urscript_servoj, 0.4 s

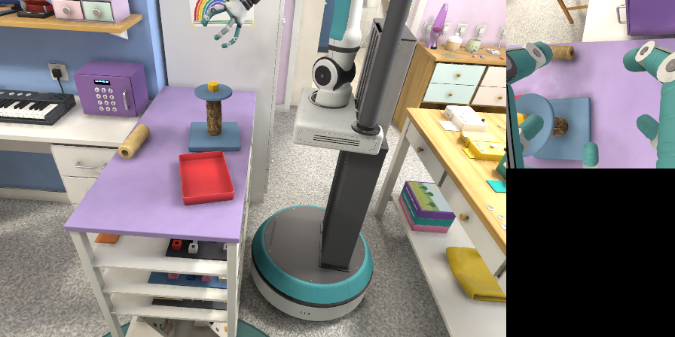R joints 37 -6 121 56 57 69, 531 -139 1165, 65 38 -66, -42 -55 -73, 104, tips 0 -65 147, 56 -18 147, 34 47 147, -34 47 147, -56 -18 147. Torso joints 643. Base. Camera 132 1165 1505, 13 -80 -59, -98 -20 4
servoj([0.6501, -0.1033, 2.1083, 0.9724, 0.9984, 1.2005])
rq_move(87)
set_thumb([0.000, -0.065, 0.147])
set_index([0.056, -0.018, 0.147])
set_middle([0.034, 0.047, 0.147])
set_ring([-0.034, 0.047, 0.147])
set_little([-0.056, -0.018, 0.147])
set_torso([0.643])
set_base([0.000, 0.000, 0.0000])

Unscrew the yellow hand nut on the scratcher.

servoj([0.3449, -0.0553, 1.9942, 0.5739, 1.0608, 1.9159])
rq_move(136)
set_thumb([0.000, -0.051, 0.147])
set_index([0.038, -0.013, 0.147])
set_middle([0.023, 0.032, 0.147])
set_ring([-0.023, 0.032, 0.147])
set_little([-0.038, -0.013, 0.147])
